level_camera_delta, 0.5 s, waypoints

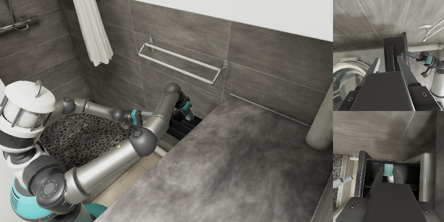R 55 745 814, 31 90 31, 74 -2 -67, 26. L -105 829 890, 98 1 -21, 0 -100 0, 52. Camera 1579, -5 65 75, 100 7 0

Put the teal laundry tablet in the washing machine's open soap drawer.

R499571502501499500496 L500500500
